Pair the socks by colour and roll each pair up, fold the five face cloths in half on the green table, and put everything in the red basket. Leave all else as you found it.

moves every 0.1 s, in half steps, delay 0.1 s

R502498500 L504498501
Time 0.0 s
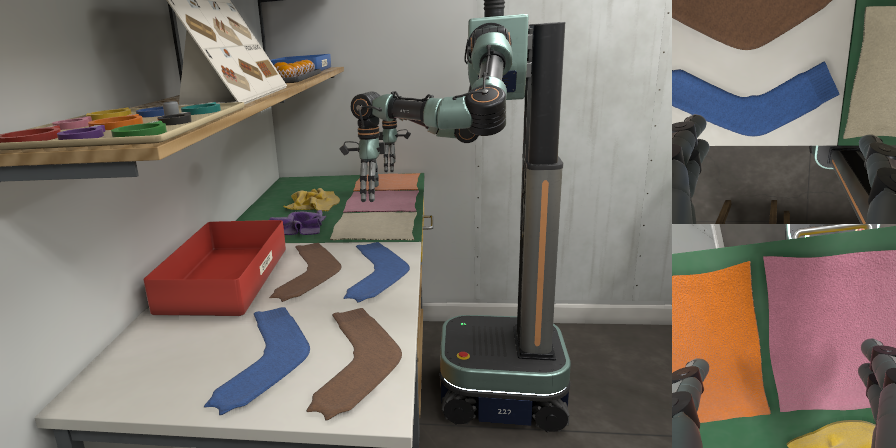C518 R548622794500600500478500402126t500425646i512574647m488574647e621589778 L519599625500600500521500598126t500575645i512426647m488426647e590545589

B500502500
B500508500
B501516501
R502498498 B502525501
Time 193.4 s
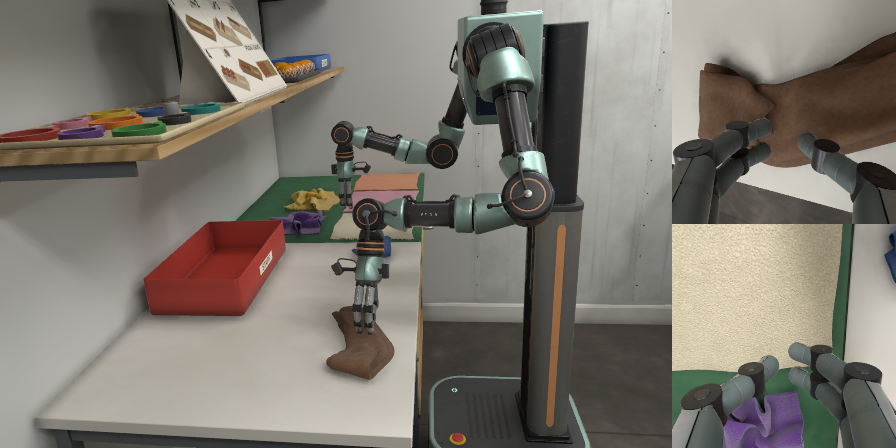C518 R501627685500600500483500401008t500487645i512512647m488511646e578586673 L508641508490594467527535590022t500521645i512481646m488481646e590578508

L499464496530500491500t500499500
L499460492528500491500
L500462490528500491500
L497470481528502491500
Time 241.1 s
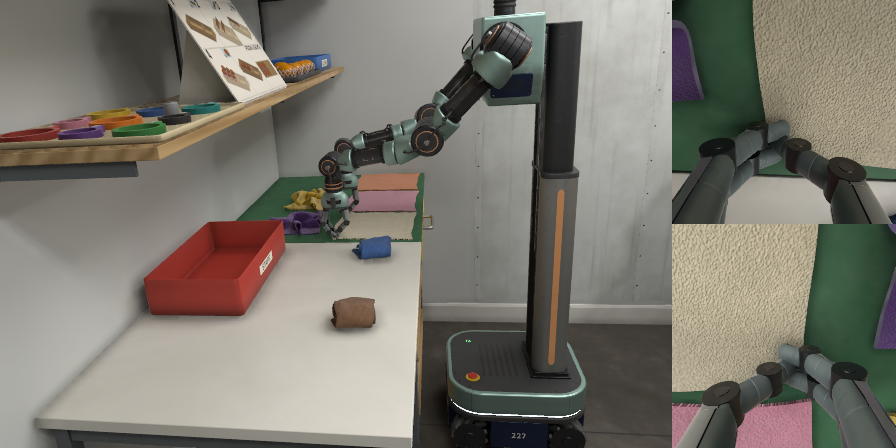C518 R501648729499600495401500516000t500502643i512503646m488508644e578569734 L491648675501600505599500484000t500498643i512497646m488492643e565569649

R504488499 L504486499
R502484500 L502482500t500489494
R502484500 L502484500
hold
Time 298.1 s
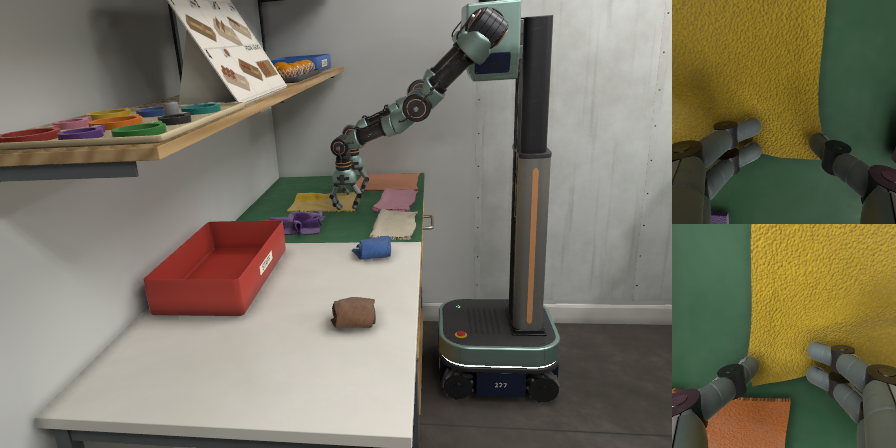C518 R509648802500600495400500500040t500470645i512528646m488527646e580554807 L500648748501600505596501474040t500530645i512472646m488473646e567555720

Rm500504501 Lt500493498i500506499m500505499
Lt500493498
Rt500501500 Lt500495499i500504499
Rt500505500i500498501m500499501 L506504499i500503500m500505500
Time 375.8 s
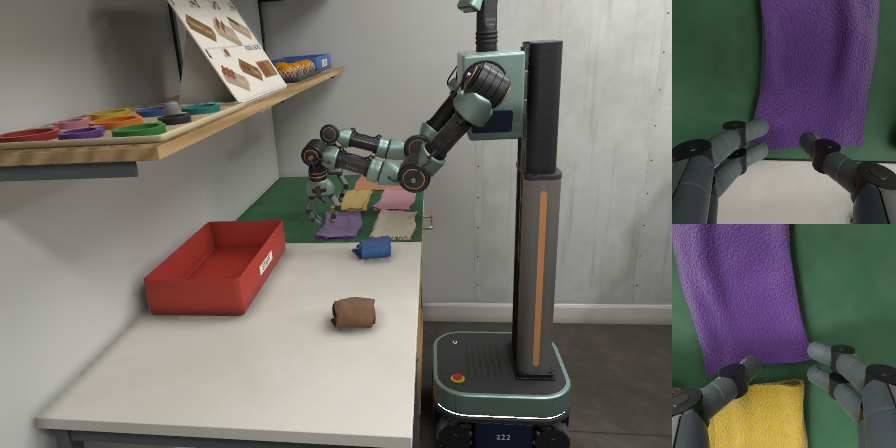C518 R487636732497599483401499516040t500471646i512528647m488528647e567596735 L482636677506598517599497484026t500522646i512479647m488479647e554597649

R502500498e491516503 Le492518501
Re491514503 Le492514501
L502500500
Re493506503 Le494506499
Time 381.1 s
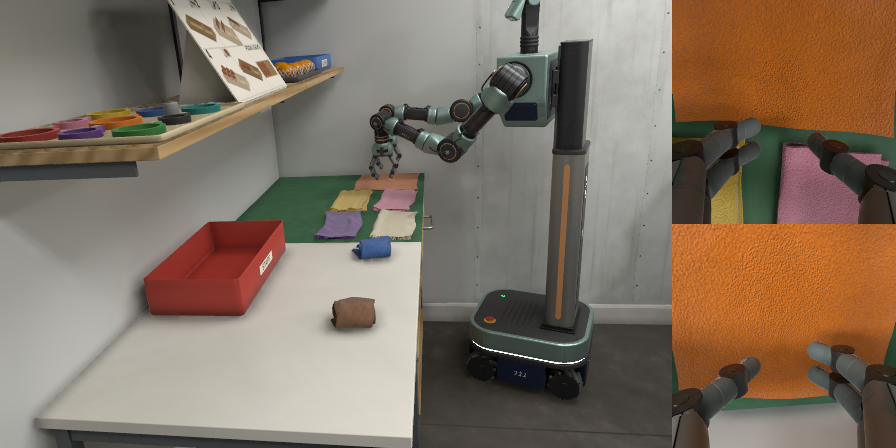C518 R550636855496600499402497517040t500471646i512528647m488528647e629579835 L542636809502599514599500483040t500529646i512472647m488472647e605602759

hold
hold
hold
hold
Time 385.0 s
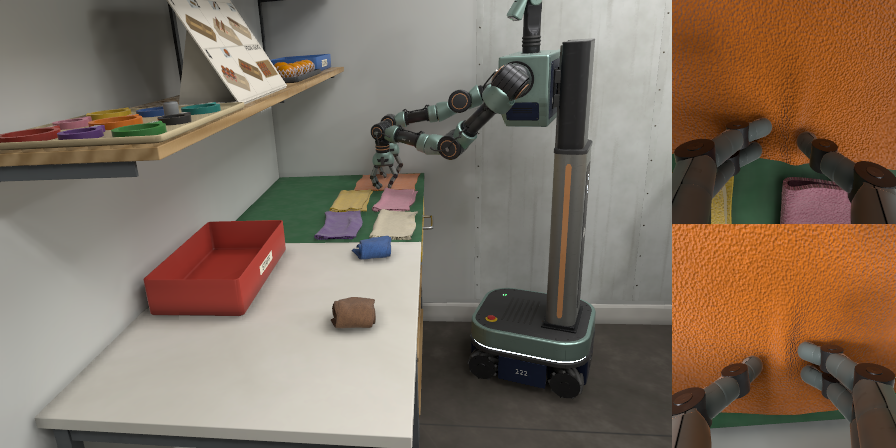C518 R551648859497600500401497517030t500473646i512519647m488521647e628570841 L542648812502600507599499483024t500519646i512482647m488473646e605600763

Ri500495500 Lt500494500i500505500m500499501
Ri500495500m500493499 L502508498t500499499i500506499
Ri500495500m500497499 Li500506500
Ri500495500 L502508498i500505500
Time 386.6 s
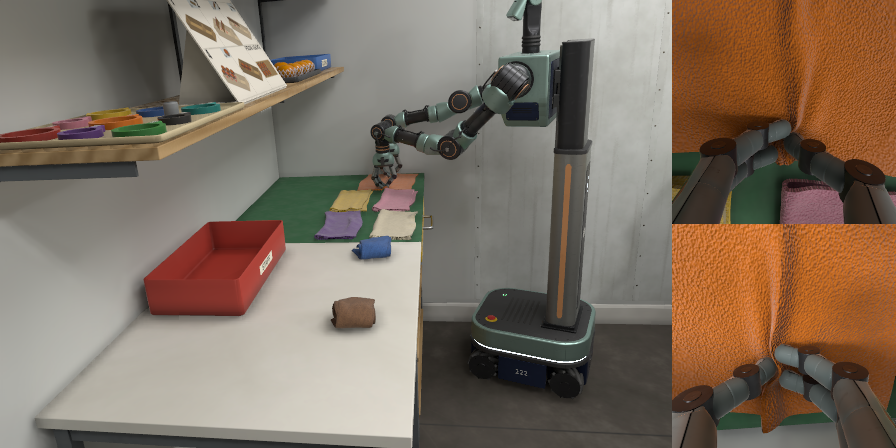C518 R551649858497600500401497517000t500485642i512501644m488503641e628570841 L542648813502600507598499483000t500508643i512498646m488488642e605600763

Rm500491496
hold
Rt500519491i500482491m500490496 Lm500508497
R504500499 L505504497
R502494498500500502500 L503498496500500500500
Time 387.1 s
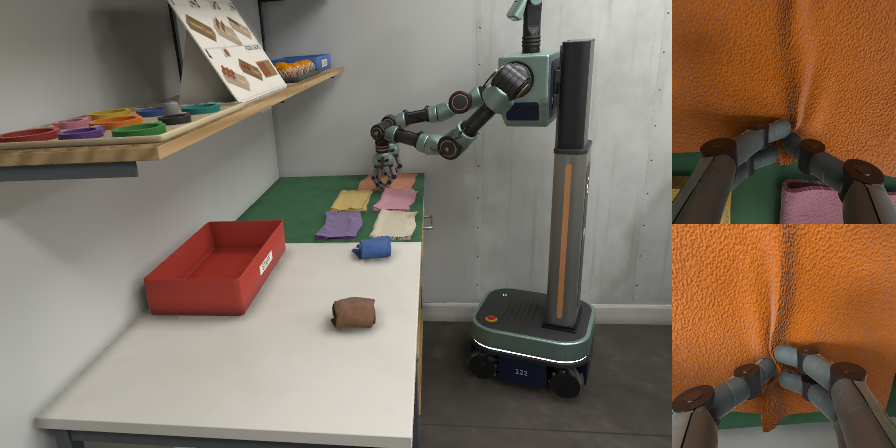C518 R551648858497600501401497517000t500485643i512500645m488502642e628571841 L542648813502600507598499483000t500508643i512497646m488488643e605600763

R498482498501500506500t500520491m500490495 L499484496503500505500t500480489
R494464497502500511500 L495468495507500507500i500522489
R490448498503500515500t500520490i500482490m500490495 L487450496508500512500t500480489
R484440501505500519500t500520490i500481490 L480442496509500518500t500480489
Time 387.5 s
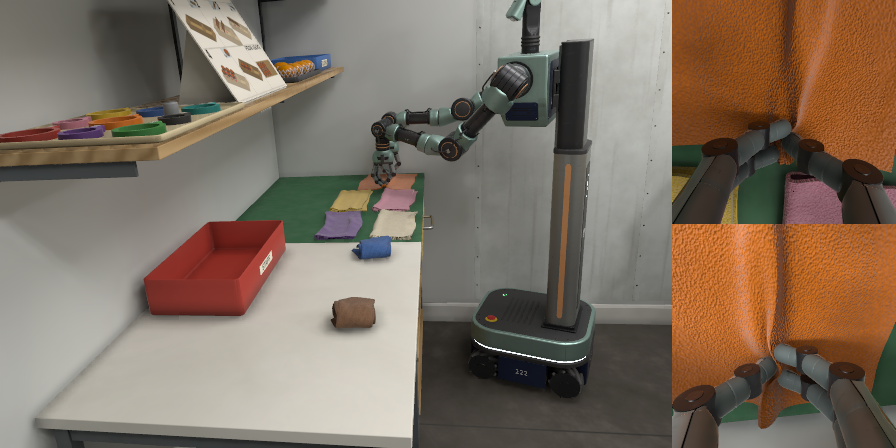C518 R549644858492600501402492517000t500485643i512500645m488502643e631578838 L541644812499599511598503483000t500507643i512499646m488489642e606601762

R475442504504500521500 L474442499509500520500m500508497
R467444504504500523500 L465446502508500522500t500482490m500510497
R462448505504500523500t500521490m500489495 L459448505508500522500i500511493m500512496
R458452507504500523500 L458450507506502521500
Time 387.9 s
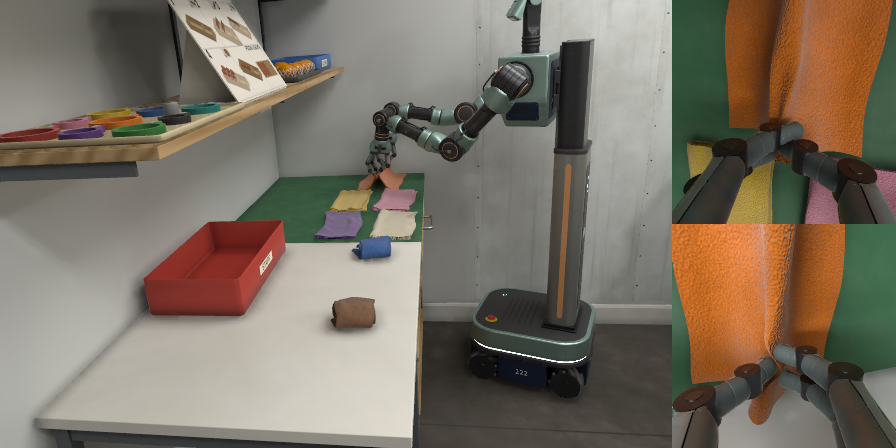C518 R543632859476597504404476517000t500485643i512500646m488502643e633583835 L534632813484597517597519484000t500502641i512508642m488486644e607601762

R456452506504500523500 L456452506506502521500
R454454506504500523500i500480489m500489494 L454454506508500524500t500484490m500513495
R454456506504500523500 L452458506508500524500
R454460508505500527500 L452458508508500526500
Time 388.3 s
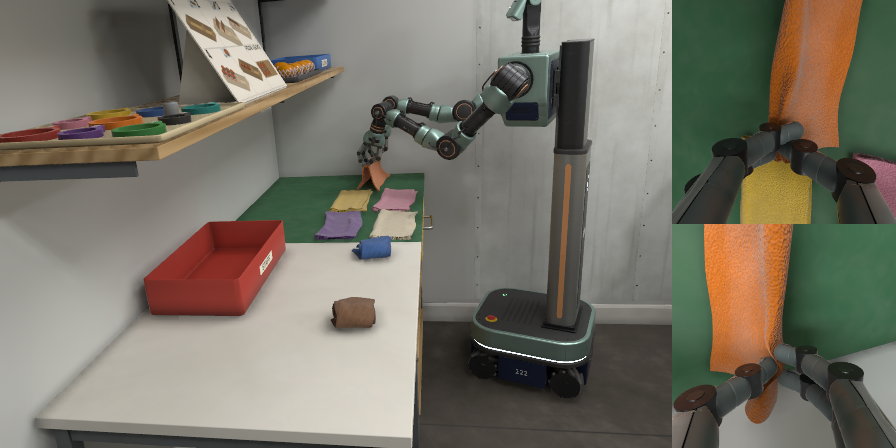C518 R532622861461592507410460516000t500486643i512500646m488501643e632580835 L523623815469592522592535484000t500501641i512508642m488486644e604599762

R450460509505500529500 L450460509507502530500
R450464507505500527500 L450464507505502529500
R448464509505500527500 L448466507505500527500
R448470507505498527500 L448468509505500527500
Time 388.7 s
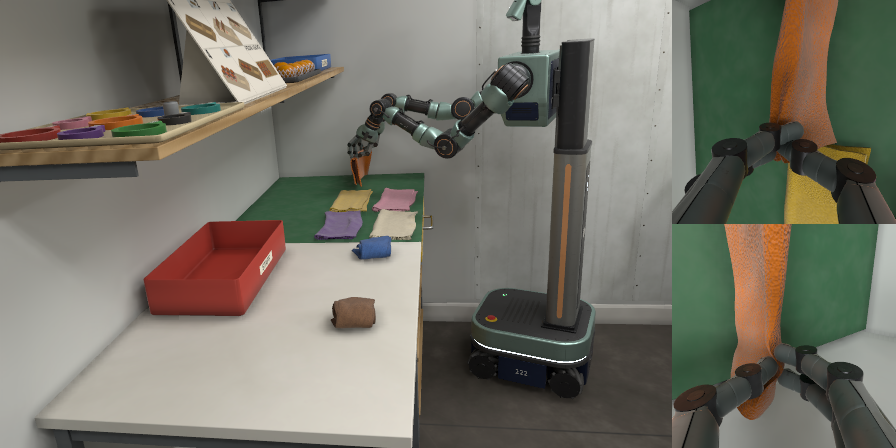C518 R521614863444582510419443514000t500486643i512500646m488502643e630577836 L512615816452583526583553485000t500501641i512508642m488486644e602598762

R452472508503500527500m500488494 L450472507506500525500
R460476507502500523500 L459478505504500521500
R473484505503500515500 L471484503503500515500
R483488503502500511500t500521490 L481490503502500511500
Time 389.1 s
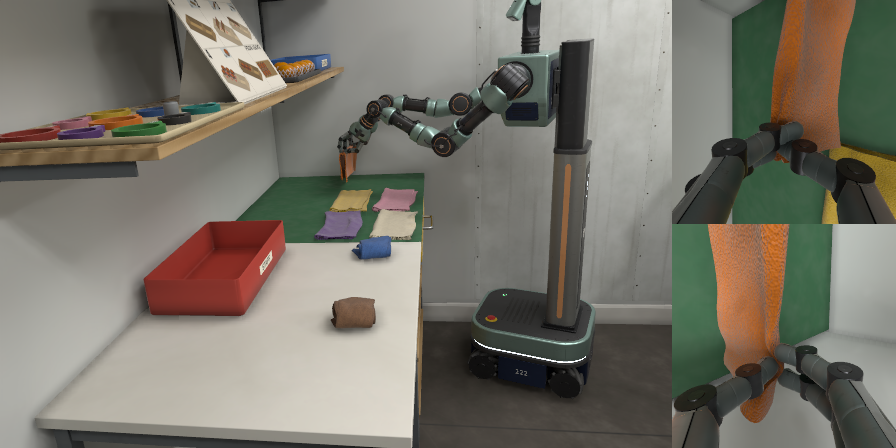C518 R510609864431571512430430512000t500486643i512500646m488501644e629573838 L501610818439574529574566487000t500501641i512508642m488486644e600596761

R494494499501500506500 L492492501
R502496500 L498496500502500502500
hold
hold
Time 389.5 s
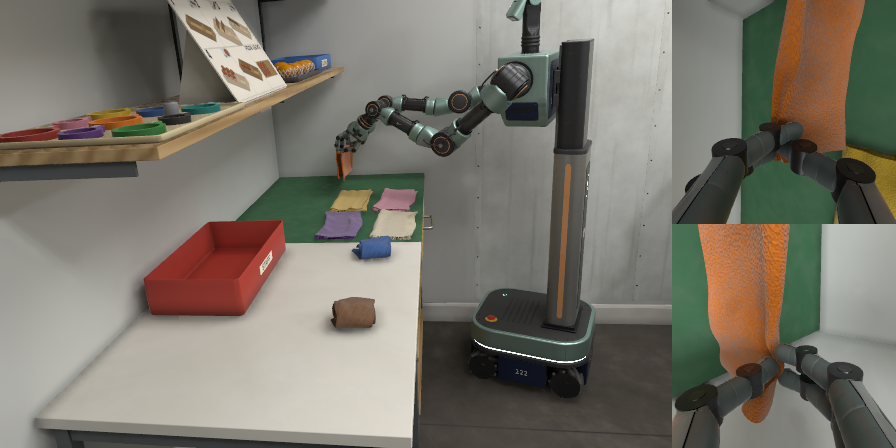C518 R508608865428568512433427512000t500486643i512501646m488502644e628570839 L499609818436571530571569488000t500501641i512508642m488486645e599596761

R504498499
hold
hold
hold
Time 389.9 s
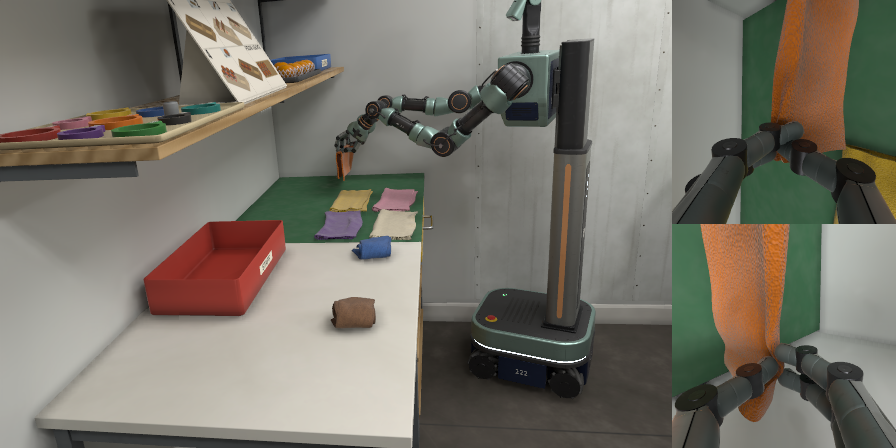C518 R508608865428569512433427512000t500486643i512501646m488502644e628570839 L499609818436571530571569488000t500501641i512508642m488486645e599596761

hold
R506496499 L506496501
hold
hold
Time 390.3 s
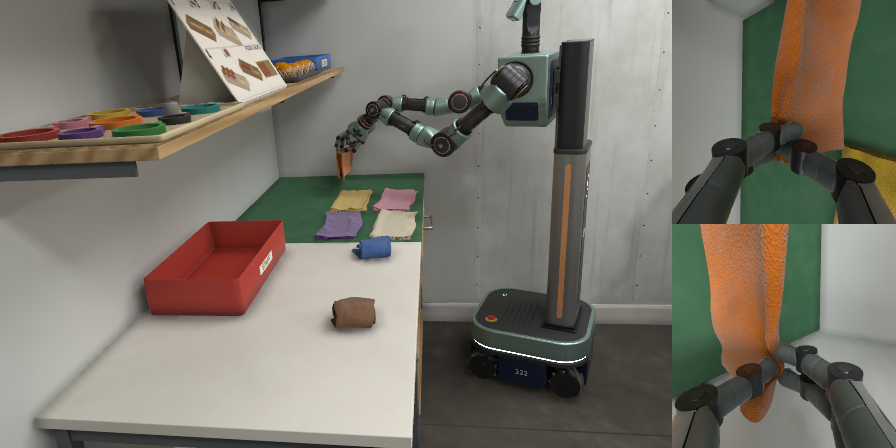C518 R508608865428568512433427512000t500486643i512501646m488502644e628570839 L499609819436571530571569488000t500501641i512508642m488486645e599596761

L502498498
hold
hold
hold
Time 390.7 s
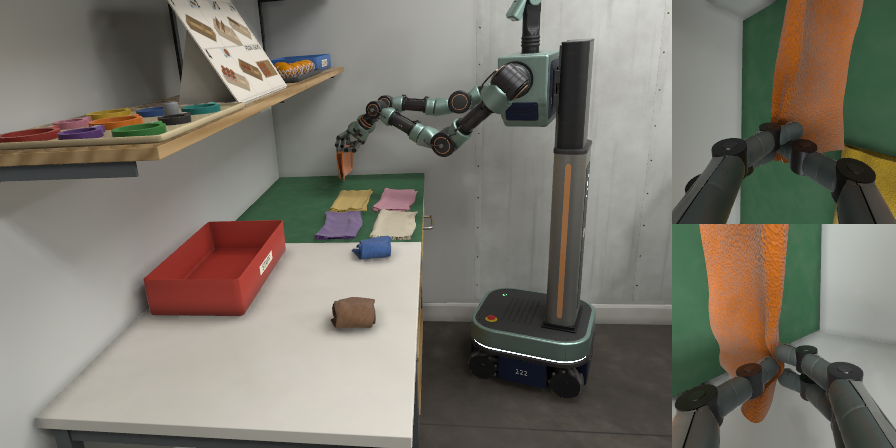C518 R508608865428569512433427512000t500486643i512501646m488502644e628570839 L499609819436571530571569488000t500501641i512508642m488486645e599596761

hold
hold
hold
hold
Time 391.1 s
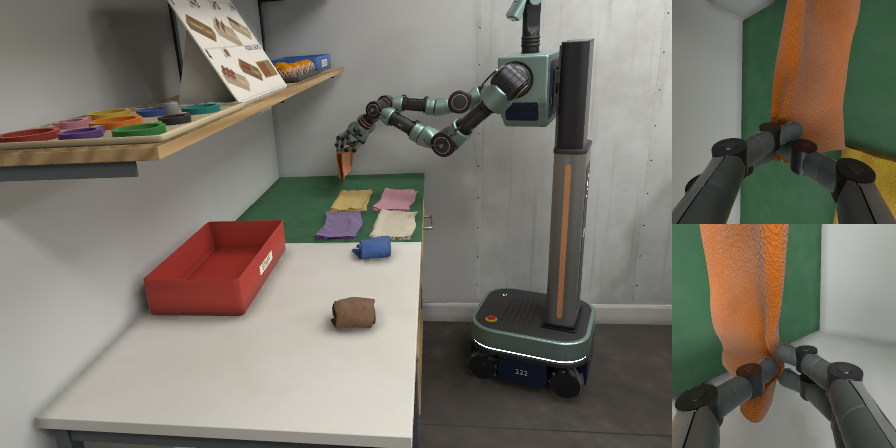C518 R508608865428569512433427512000t500486643i512501646m488502644e628570839 L499609819436571530572569488000t500501641i512508642m488486645e599596761

hold
hold
R509502497500500498500 L504502499
R513510496 L509510497498500498500
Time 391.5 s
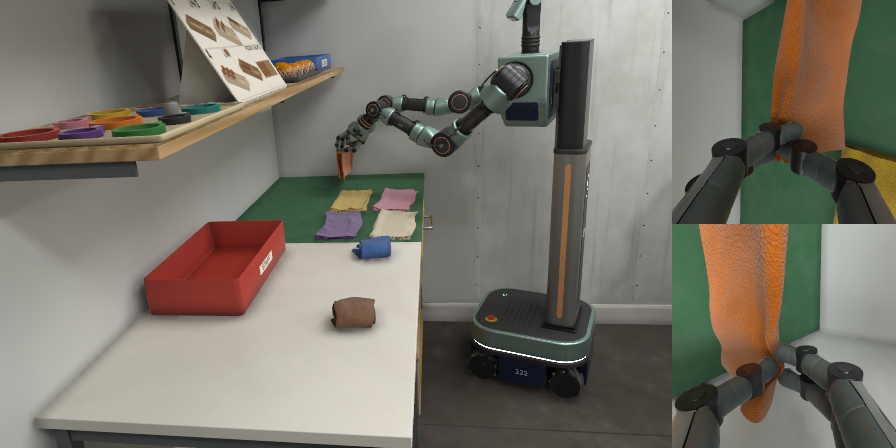C518 R508608865428569512433427512000t500486643i512501646m488502644e628570839 L499609819436571530572569488000t500501641i512508642m488486645e599596761

R521524496499500494500t500521489 L517522497499500494500
R527534495499500492500 L523532496499502492500
R532538493498500487500 L527536495498500489500
R532536493497500485500 L527536495497500485500
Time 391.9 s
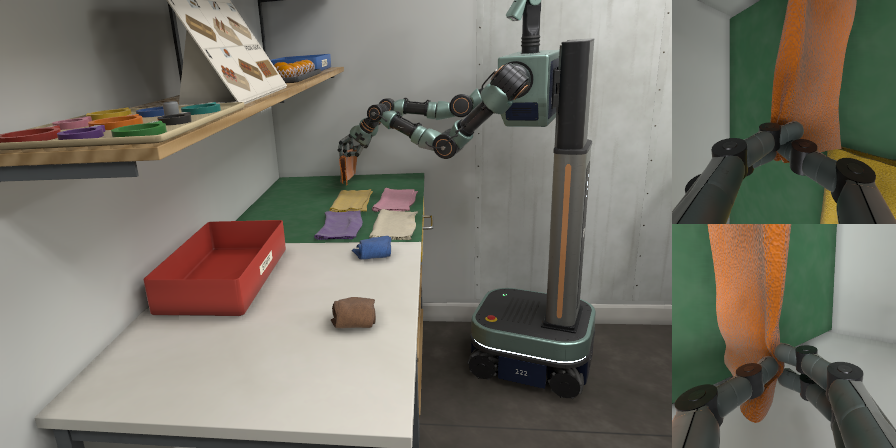C518 R512615864432572512429431512000t500486643i512501646m488502644e629574838 L503615818440574530575565487000t500501641i512508642m488486644e601598761

R534536494497500485500 L531536495497500483500
R533536496499500486500 L532536493497500485500
R534536494499500484500 L533536496497498485500
R534534494497500483500 L533536496497498485500
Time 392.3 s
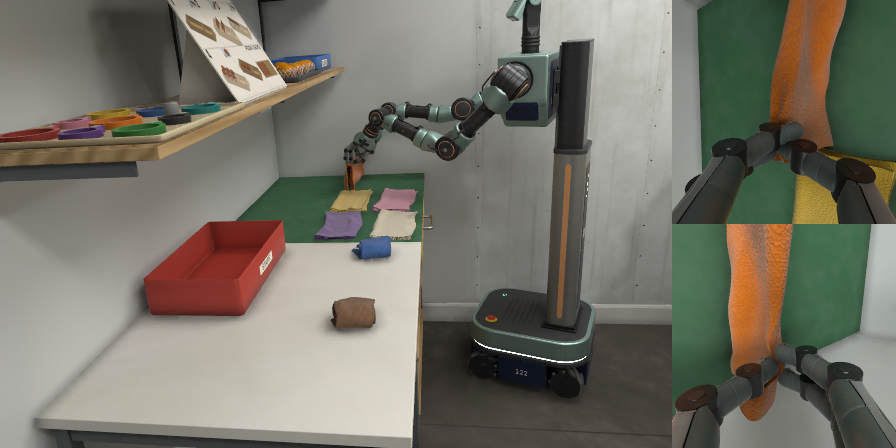C518 R518623863440580510422439513000t500486644i512500646m488502644e631578837 L509623817449581528581556486000t500501641i512508642m488486644e603600760

R536534494497500485500 L534536494495500485500
R535534496497500485500 L534534494495500485500
R536534494499500484500 L533534496495498483500
R536532494499500484500 L535534496495498483500
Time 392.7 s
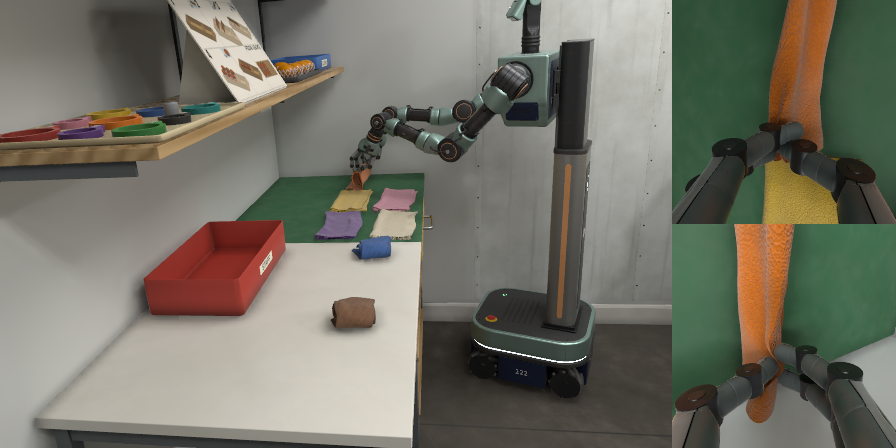C518 R524630862449585509416448515000t500486644i512500646m488501644e632580836 L515630816457587525587548485000t500501641i512508642m488486644e605601760

R538534493497500481500 L536534494495500483500
R538532495497500481500 L536532492495500483500
R540530495497500481500 L538530493493498482500
R540530495495500481500 L538528495493498482500
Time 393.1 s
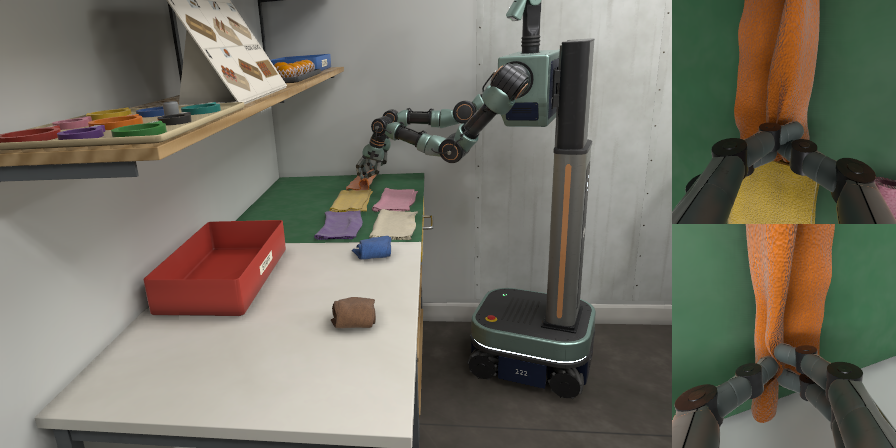C518 R533639860462592507409461515000t500486644i512500646m488501644e632581836 L523639814469593520593534484000t500501641i512508642m488487644e606602760

R533524496497500483500 L533524496493500482500
R527516497499500486500 L525518496495500485500
R521510496498500487500 L517510497498500489500
R515504497 L511506496499500494500
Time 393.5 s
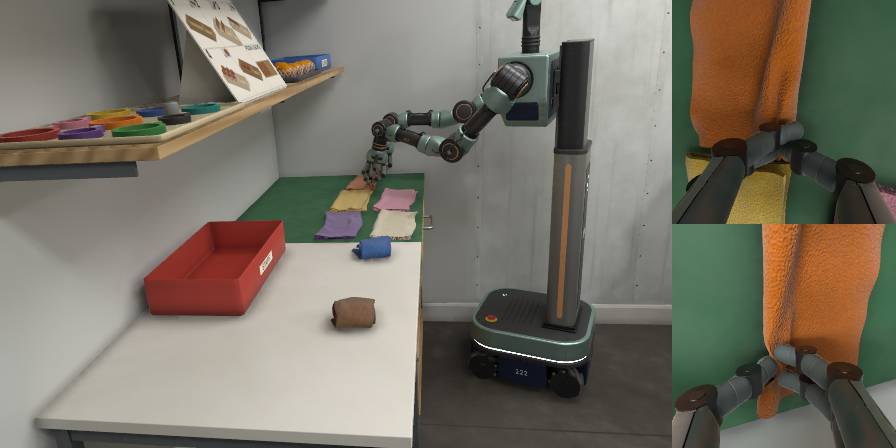C518 R539644860473596505405472516000t500486644i512500646m488501643e632581837 L530644814480597516596523483000t500501641i512508642m488487644e607602761

R509500497 L507502497
hold
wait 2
R504496501t500519491i500484491m500491495 L502496500t500488493i500508495m500510496
R504494501t500508496i500499496m500503499 L502494500t500501499i500493501m500502499
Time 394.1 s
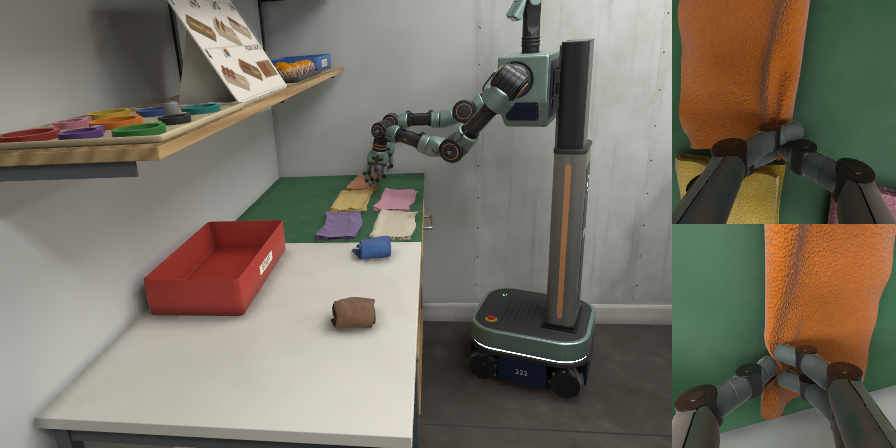C518 R540645859474597504405474516000t500486644i512500646m488501643e632580837 L530645814482597516596521483000t500501641i512508643m488487644e606602760

Rt500495501i500516500m500517503 Lt500517504i500476504m500493502
R504494499t500490502i500519500m500521503 L502494498t500521504i500471504m500490502
Rt500487503i500523501m500520503 Lt500526505m500489502
Rt500492501i500513501m500510501 Lt500517503m500494501
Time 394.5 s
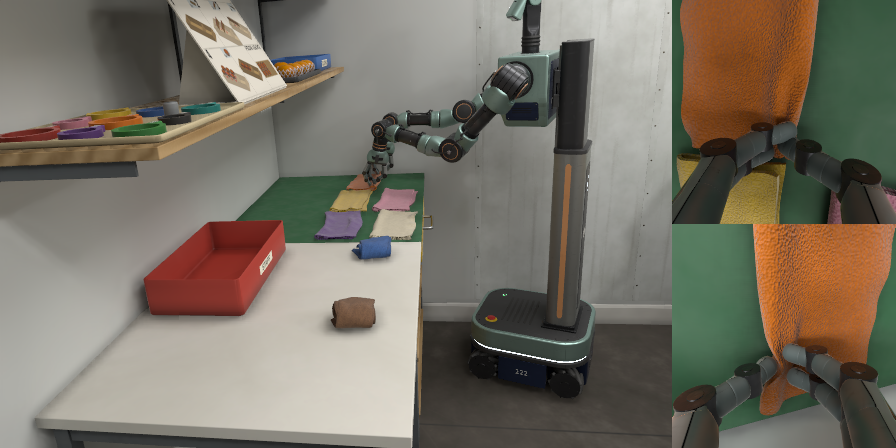C518 R540644860474597504405474516012t500483644i512511646m488514646e632581837 L530644814482597516596521483002t500509642i512496644m488482646e606602761

Rt500497500 Lt500506501
Ri500501500
Rt500501500 Lt500499500
hold
R504496499
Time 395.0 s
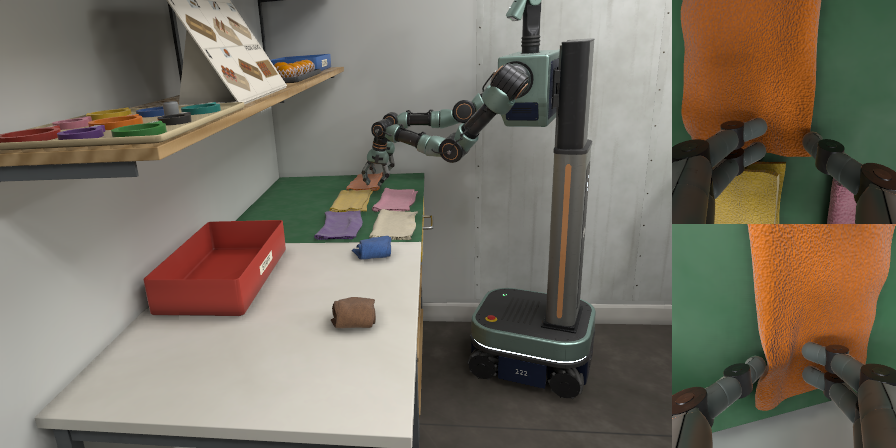C518 R540644859474597504405474516031t500475645i512523646m488523647e632581837 L530644814482597516596521483030t500525646i512477647m488477647e606602760

R509492497500500498500 L506494499500500498500
R513488498499500496500 L511488498501500496500
R515482497499500494500 L513480498501500494500
R514474499499500494500 L513474498503500494500
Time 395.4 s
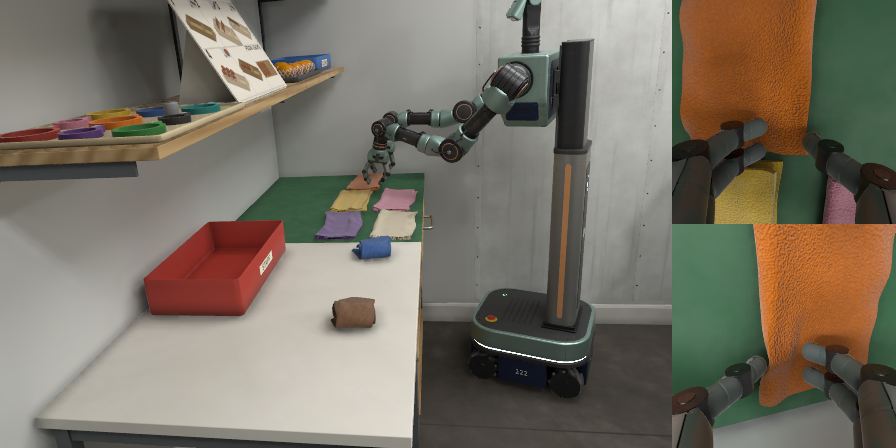C518 R541643859476597504404475516030t500476645i512523646m488523647e632581837 L531643813483597516597519483030t500524645i512477647m488477647e606602760

R513470496 L511470498503500494500
R509470497498500498500 L509472495
R507478497 L504478499500500498500
R504484499500500498500 L504486501
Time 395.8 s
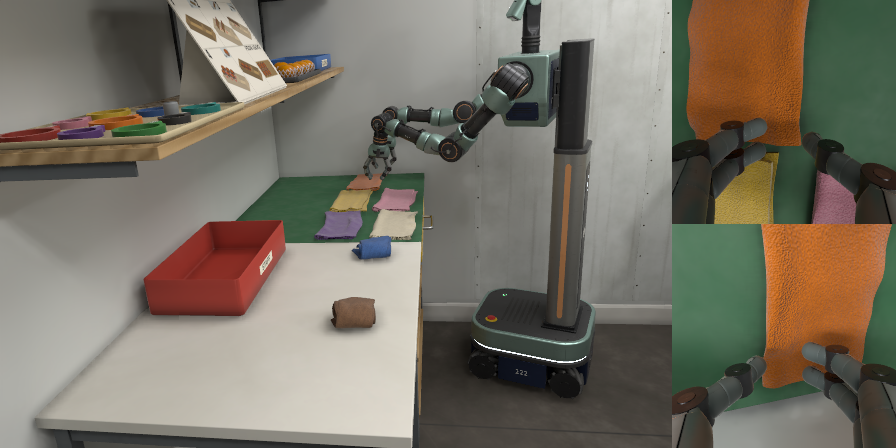C518 R543637859479598503404479517030t500476645i512523646m488523647e632581836 L533637813487598517597516483030t500524645i512477647m488477647e606601761

L502492500
hold
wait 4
R502498500
hold
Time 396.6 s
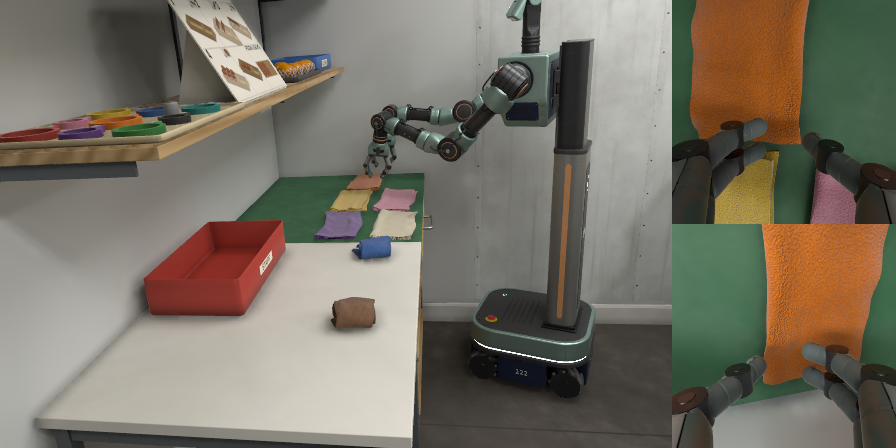C518 R543636859480598504404479517030t500476645i512523646m488523647e632581836 L533636813487598517597516483030t500524645i512477647m488477647e605601761

hold
hold
L498502500501500496500
L494508501499500494500
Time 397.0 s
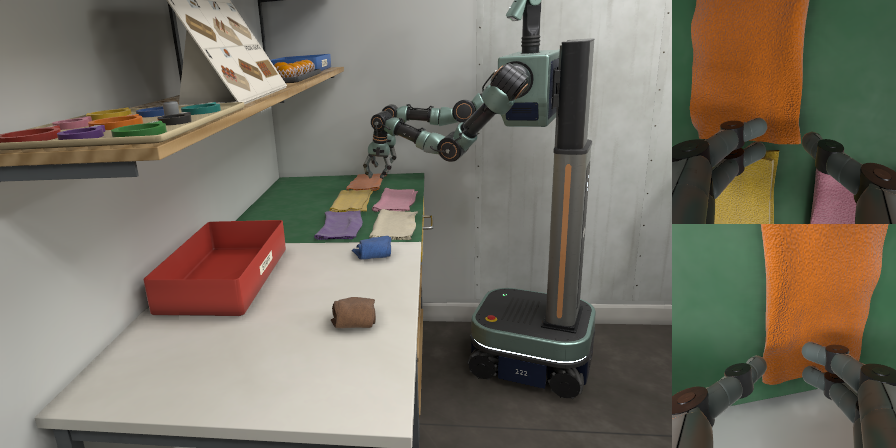C518 R543636859480598504404479517030t500476645i512523646m488523647e632580836 L533636813487598517597516483030t500524645i512477647m488477647e605601761

L489514502496500489500
L487520504493500484500
L485520505493500484500
L487522504493500482500
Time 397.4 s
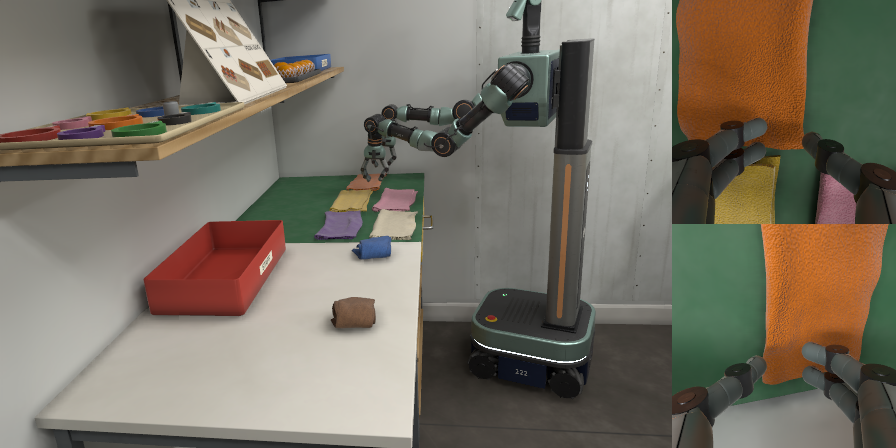C518 R543636859480598504404479517030t500476645i512523646m488523647e632580836 L531640814497599514598506483030t500524645i512477647m488477647e599596761

L491522505493500482500
L493522503493500482500
L496516501494500487500
L500508500497500491500
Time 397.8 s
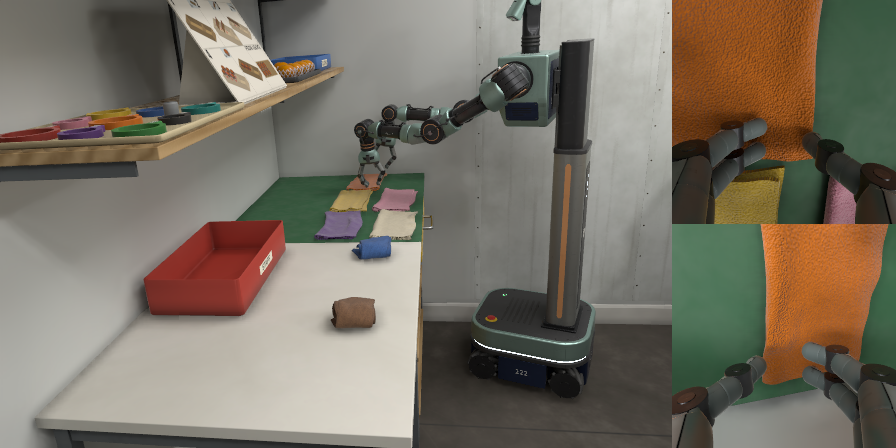C518 R543636859480598504404479517030t500476645i512523646m488523647e632580836 L529645815510599508598492483030t500524645i512477647m488477647e590584764

L507502497499500496500
L513498496
L519498495498500498500
L523498496m500501500
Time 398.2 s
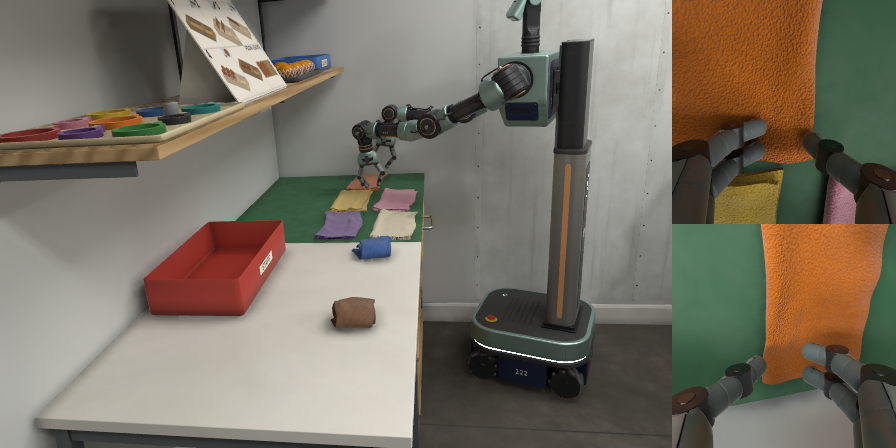C518 R543636859480598504404479517030t500476645i512523646m488523647e632580836 L529646815512599507598489483031t500524645i512477647m488476647e587579764

L523498496498500498500
L523498496497500495500m500502500
L519498495
L515496497m500503500
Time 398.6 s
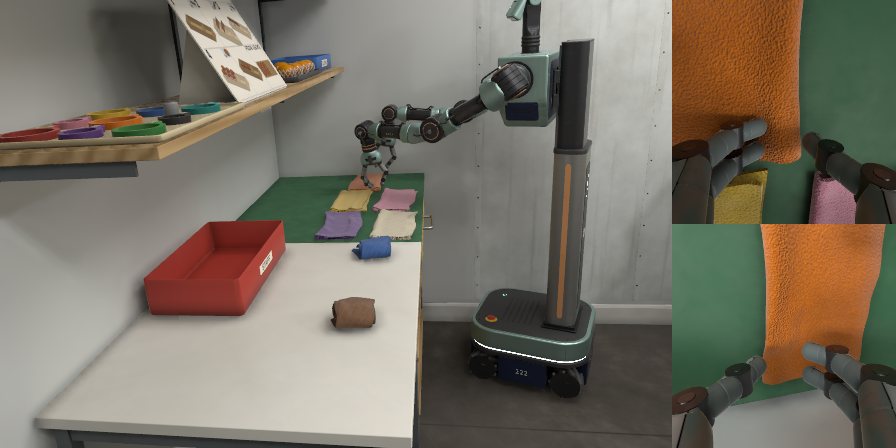C518 R543636859480598504404479517030t500476645i512523646m488523647e632580836 L533646814515599505598486483031t500524645i512477647m488475647e589583764

L511492498501500504500
L509486497505500509500
L509478495510500514500
L509472495513500519500m500499500
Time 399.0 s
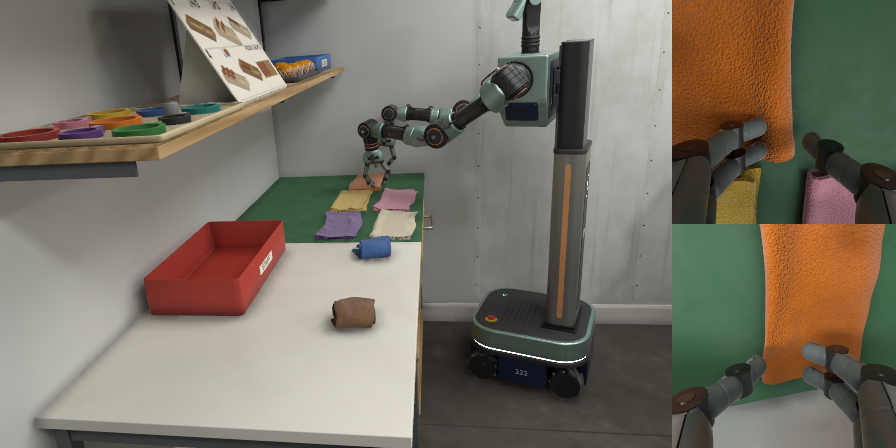C518 R543636859480598504404479517030t500476645i512523646m488523647e632580836 L535644814511599508598491483030t500524645i512477647m488478647e593588763

L509474495512500523500
L509476495511500520500
L507482497507500516500
L505488497504500511500
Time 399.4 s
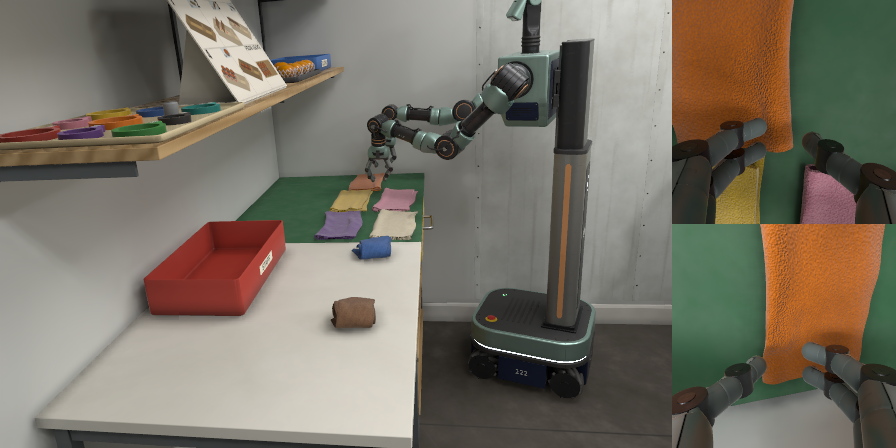C518 R543636859480598504404479517030t500476645i512523646m488523647e632580836 L536639813496599516598507483030t500524645i512477647m488477647e602599761

hold
hold
hold
hold
hold
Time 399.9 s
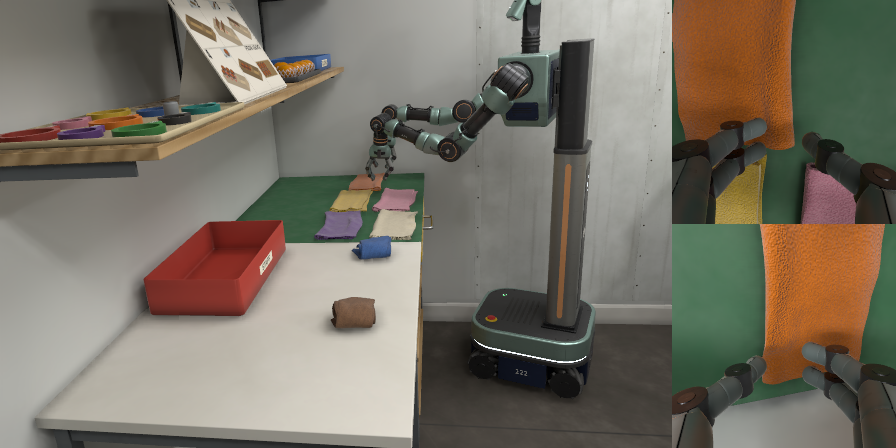C518 R543636859480598504404479517030t500476645i512523646m488523647e632580836 L536638813493598517598510483030t500524645i512477647m488477647e605601760

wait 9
R504506499t500503500i500497500m500497500 L502504502497498504500t500497500i500503500m500503500
R508518501500502498500t500505498i500496499m500496499 L503512507495496505500t500495499i500504499m500505499
R512532502499502496500t500502500i500498500m500497500 L504522511490492508500t500497500i500502500m500503500
R511536504499504496500t500506498i500496499m500495499 L504528511488490510500t500494499i500505499m500505499
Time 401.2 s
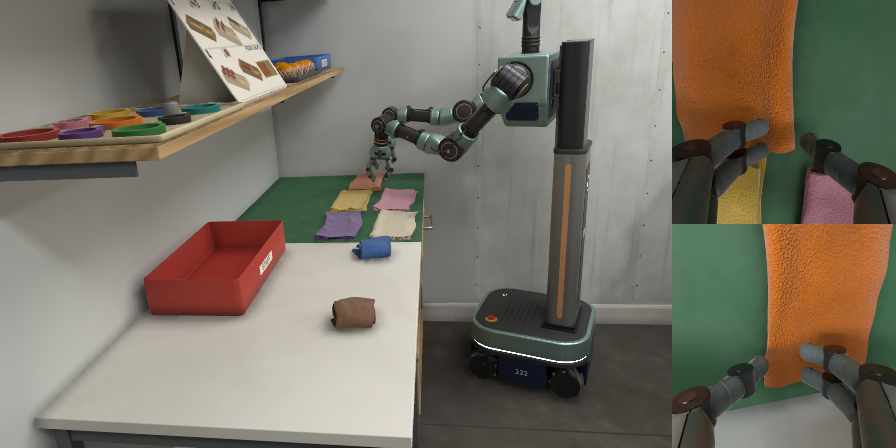C518 R543639859481598504403480517024t500479645i512521646m488521646e632580836 L536640814490598515598512485024t500521645i512480646m488480647e606601761

R509530504t500512496i500491497m500491497 L504524511490492510500t500500501i500500501m500499500
R508516501t500501500i500499500m500499500 L501512506495494507500m500499500
R506506499t500495502i500502501m500503501 L502504502i500498500
R504500499500500500500
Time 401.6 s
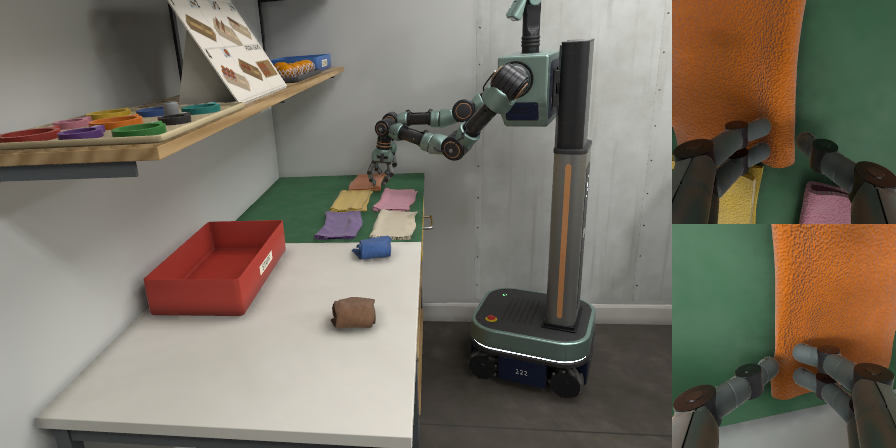C518 R545645860482598503403482519014t500485643i512516645m488516645e632580838 L536645816484598508598517489022t500520646i512480647m488480646e609601765

Lt500501500
Ri500501501
R504498499 L502498498
R504504499 L502504498
R502512498 L500512498
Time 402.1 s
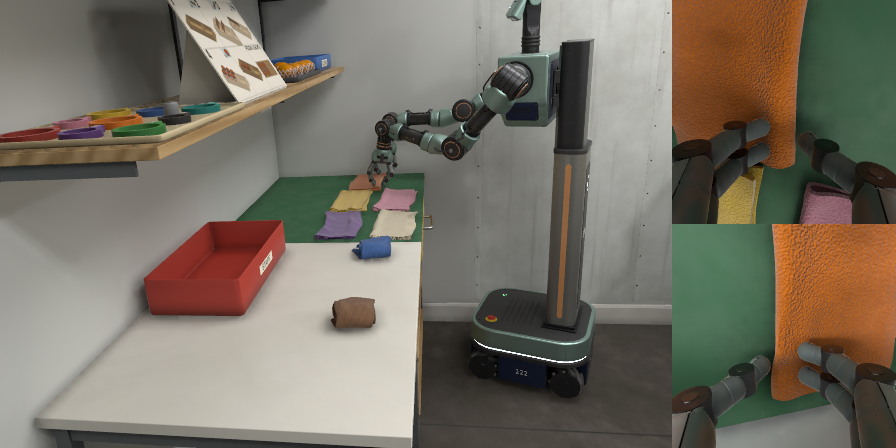C518 R544645860483598503403482519023t500479645i512520647m488520646e632580838 L536645816484598508598517489024t500521646i512480646m488480646e609601765

R502516498 L500516500
R502514498 L500516500
R502510498 L502512500
L500510500498500500500
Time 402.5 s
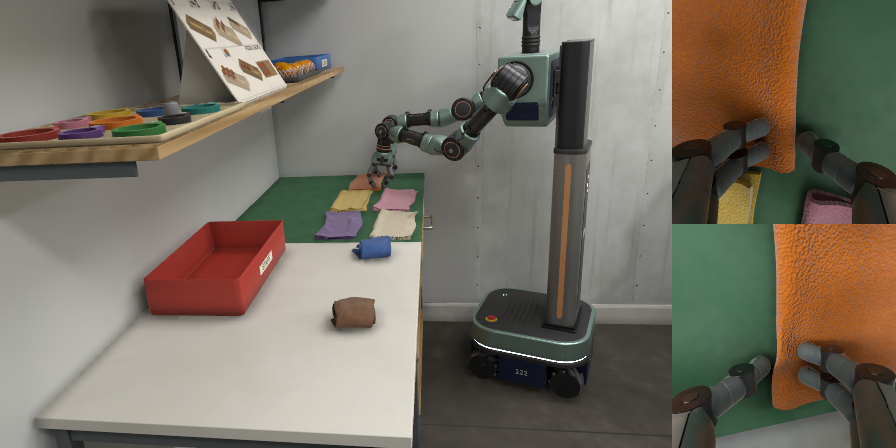C518 R544648860483598503403482519023t500480645i512520647m488520646e631578839 L536648816484598508598517489024t500521646i512480646m488480646e609601764

Rt500499501 L500508500
hold
R502506498
Rt500498501m500500501
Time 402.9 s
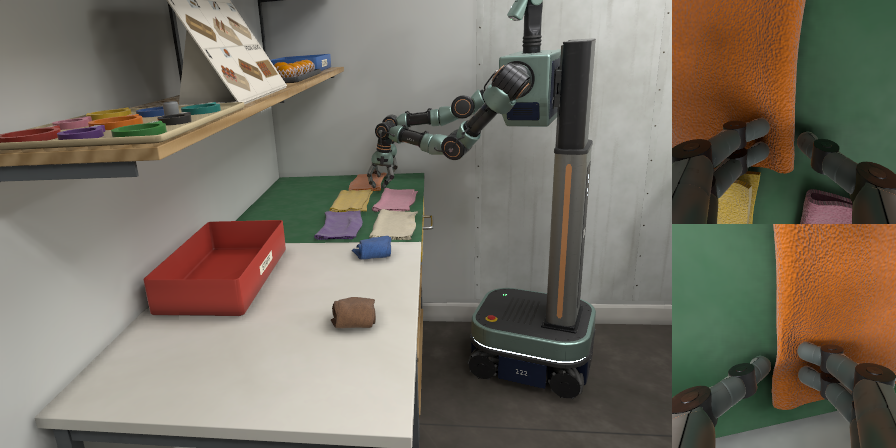C518 R544648860482598503403482519023t500480645i512520647m488520646e630576839 L536648816484598507598517489023t500520645i512480646m488480646e609600764

Ri500501500 Lt500502500
hold
Rt500503501i500496500m500496500 Lt500497500i500503500m500504500
Rt500504501i500495500m500494500 Lt500497501i500504500m500504500
Rt500504500i500495500 Li500504500m500505500
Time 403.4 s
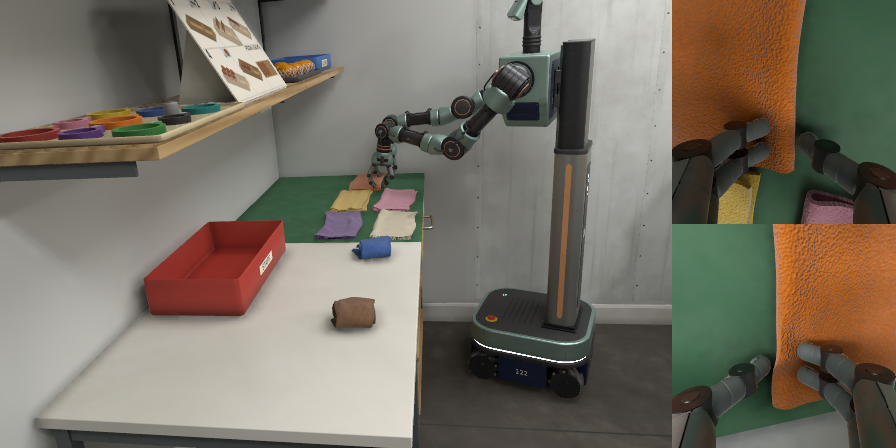C518 R544648860483598503403482519022t500480646i512519647m488519647e630576839 L536648816484598507598517489022t500520645i512481646m488481647e609600764

Rt500506500i500494500m500494500 Lt500496500i500505500m500505500
R502506500t500506500i500494500m500493500 L500506500t500495500i500505500m500506500
Ri500494499m500493499 Lt500495500i500505500m500506500
R504506499t500506500i500493499m500492499 Lt500495500i500505500m500506499
